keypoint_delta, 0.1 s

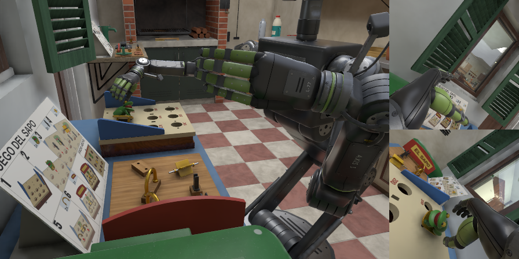R -302 368 1104, -37 79 -48, -2 -53 -85, 66, tips 15 6 125, 21 87 126, 4 88 125, -12 88 122, -28 88 109. L 61 88 452, -63 5 78, 75 29 59, 96, tips 15 12 123, 21 -106 124, 4 -106 125, -13 -107 122, -28 -104 102. Base. Camera 518, 0 41 91, 100 -1 0

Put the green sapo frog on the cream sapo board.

R499505498500500499501499499t500501500i500500500m500500500r500500500l500502500 L500500500500500500500500500
